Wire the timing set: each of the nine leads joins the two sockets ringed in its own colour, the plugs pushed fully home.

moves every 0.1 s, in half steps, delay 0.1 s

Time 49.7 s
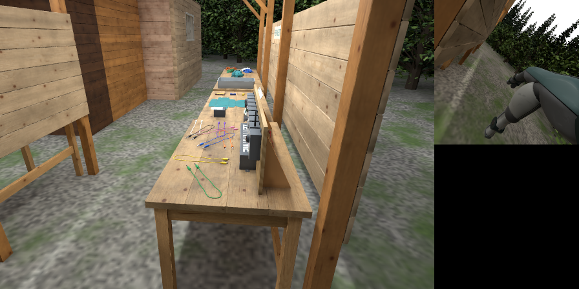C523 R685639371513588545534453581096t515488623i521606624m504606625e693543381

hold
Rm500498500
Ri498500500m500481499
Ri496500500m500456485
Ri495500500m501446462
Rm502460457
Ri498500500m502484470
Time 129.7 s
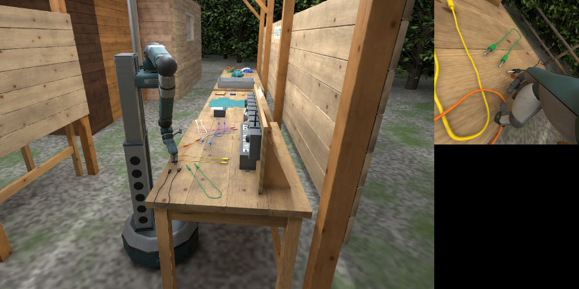C523 R439666573498600506537507407015t517526606i517568608m506543574e440533559

R502452513
R502450510500498500500
R502440504
R501434501
R500438500
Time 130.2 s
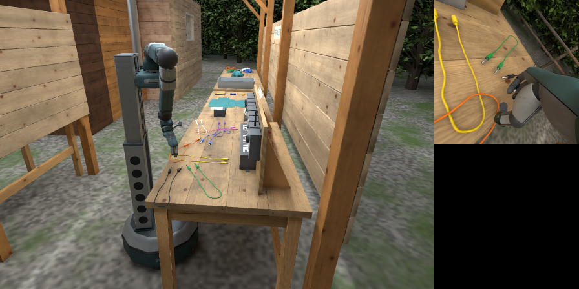C523 R439652575498600506538506408015t517526606i517568608m506543574e442519559

R499450501
R500472500
R500490500
hold
hold
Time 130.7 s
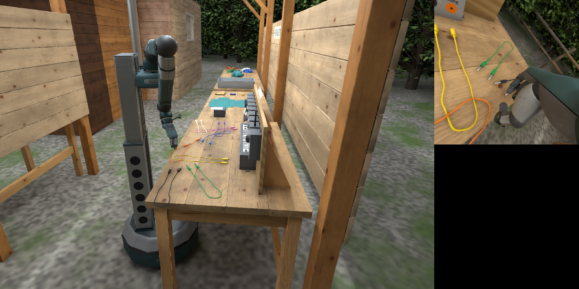C523 R439645575498600506538507408015t517526606i517568608m506543574e441512559

R516500476500502497500t500501500i500498499
R534500455500504494500t500505499i501495498m500500498
R556504443498504490500t500502499i500497499m500500499
R571510456499502486500t501506498i501495498m500500498
R576520508499496483500t500499500i500499500m500500501
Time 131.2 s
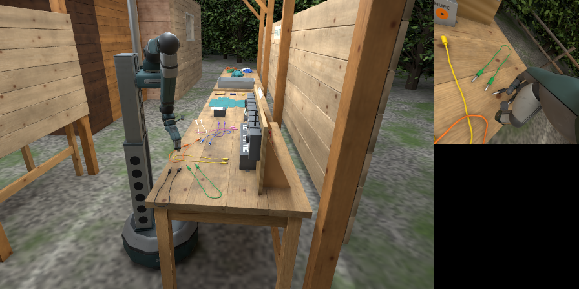C523 R449646566504600506536504407009t517530605i518564606m506543573e446509562

R571528568499490480500t500498501i500502501
R553528609500486482500
R537524621503484481500
R519518626503484481500
R505512630505482483500
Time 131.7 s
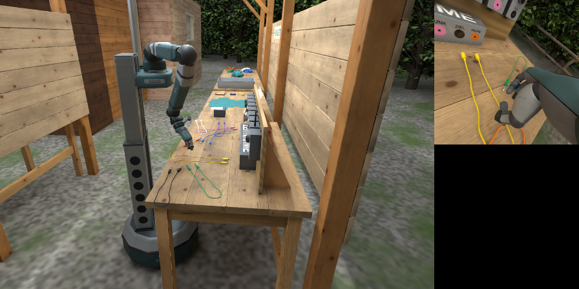C523 R462652590519598508547498412012t517528606i518566607m506543574e467527575

R489504630506480484500
R479496626507480483500
R475494619509478484500
R477494610510474485500
R490500601509468487500
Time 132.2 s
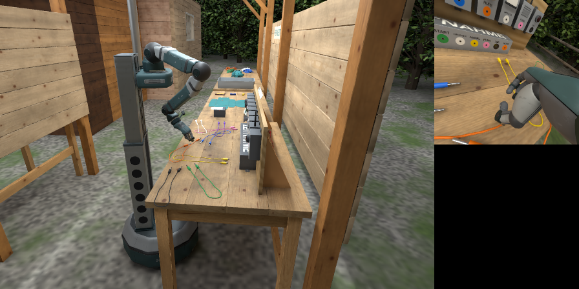C523 R457651621530594519562496422012t517528606i518566607m506543574e481547600

R500506594509462490500
R505510590509460492500
R505510588509460492500
R505510588511460494500
R507510589511460494500
